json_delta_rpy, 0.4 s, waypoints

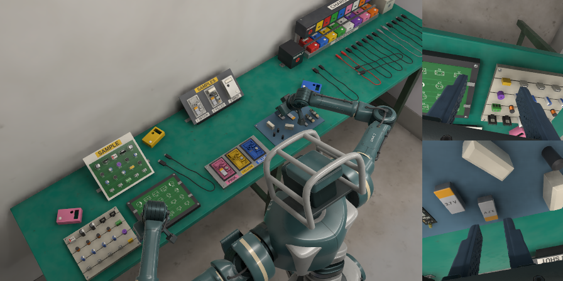R 520 -376 40, 50 0 -87, 1 100 0, 27. L 344 392 133, 22 14 -97, -1 99 14, 60. Base. Camera -282 543 1474, 49 -33 -81, -60 -80 -3

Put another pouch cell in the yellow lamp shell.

{"right": {"position": {"x": -0.4, "y": 0.7, "z": -13.1}, "rotation": {"roll": -0.4, "pitch": -0.2, "yaw": 0.5}}, "left": {"position": {"x": -0.1, "y": 0.1, "z": -0.2}}, "base": {"forward": 0.1, "left": -0.1, "turn_left": 0.0}}
